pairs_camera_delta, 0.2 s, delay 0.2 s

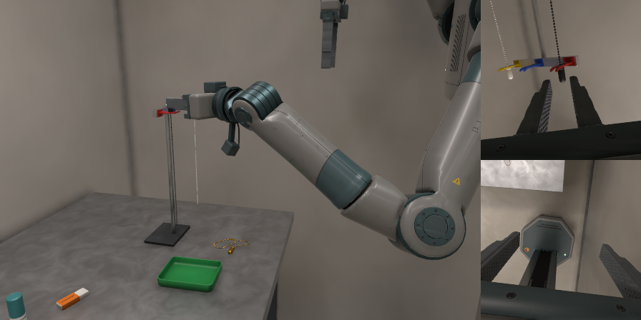R 258 -282 1045, 1 96 27, 33 -26 91, 128. L -143 -133 825, -67 -15 73, -74 19 -64, 30. Camera 491, 0 -96 -27

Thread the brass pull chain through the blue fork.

R: position x=+0 y=+0 z=+0 rotation rx=+0.0 ry=+0.0 rz=+0.1 | L: position x=+37 y=-1 z=-16 rotation rx=+0.1 ry=+0.0 rz=+0.0 grip=-1
